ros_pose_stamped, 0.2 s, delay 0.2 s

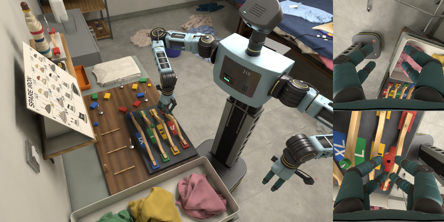R 349 -235 172, 0 -1 -100, -100 4 0, 18, tips 19 -17 131, 19 17 131, -19 9 128, -19 -10 128. L 359 379 292, 0 0 -100, 100 0 0, 54, tips 18 35 131, 19 -35 131, -19 -34 131, -19 35 131. Base. Camera 922 362 1091, -46 -48 -75, -74 68 2
right_pose: {position: {x: 0.3495, y: -0.2350, z: 0.1719}, orientation: {x: 0.693, y: -0.721, z: 0.003, w: 0.003}}
right_gripper: {position: 0.0180}
right_thumb: {thumb_x: 0.0190, thumb_y: -0.0167, thumb_z: 0.1309}
right_index: {index_x: 0.0186, index_y: 0.0175, index_z: 0.1311}
right_middle: {middle_x: -0.0186, middle_y: 0.0087, middle_z: 0.1284}
right_ring: {ring_x: -0.0186, ring_y: -0.0102, ring_z: 0.1285}
left_pose: {position: {x: 0.3595, y: 0.3792, z: 0.2919}, orientation: {x: -0.709, y: -0.706, z: 0.001, w: 0.001}}
left_gripper: {position: 0.0541}
left_thumb: {thumb_x: 0.0184, thumb_y: 0.0353, thumb_z: 0.1311}
left_index: {index_x: 0.0186, index_y: -0.0350, index_z: 0.1308}
left_middle: {middle_x: -0.0186, middle_y: -0.0344, middle_z: 0.1308}
left_ring: {ring_x: -0.0186, ring_y: 0.0350, ring_z: 0.1310}
base: {forward: 0.0000, left: 0.0000, turn_left: 0.000}

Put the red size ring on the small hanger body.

right_pose: {position: {x: 0.3345, y: -0.1704, z: 0.1660}, orientation: {x: 0.693, y: -0.721, z: 0.000, w: 0.000}}
right_gripper: {position: 0.0030}
right_thumb: {thumb_x: 0.0190, thumb_y: -0.0106, thumb_z: 0.1292}
right_index: {index_x: 0.0186, index_y: 0.0086, index_z: 0.1282}
right_middle: {middle_x: -0.0186, middle_y: 0.0080, middle_z: 0.1285}
right_ring: {ring_x: -0.0186, ring_y: -0.0099, ring_z: 0.1284}
left_pose: {position: {x: 0.3593, y: 0.3798, z: 0.2917}, orientation: {x: -0.709, y: -0.705, z: 0.001, w: 0.001}}
left_gripper: {position: 0.0545}
left_index: {index_x: 0.0186, index_y: -0.0357, index_z: 0.1309}
left_middle: {middle_x: -0.0186, middle_y: -0.0347, middle_z: 0.1308}
left_ring: {ring_x: -0.0186, ring_y: 0.0348, ring_z: 0.1304}
base: {forward: 0.0000, left: -0.0001, turn_left: 0.000}
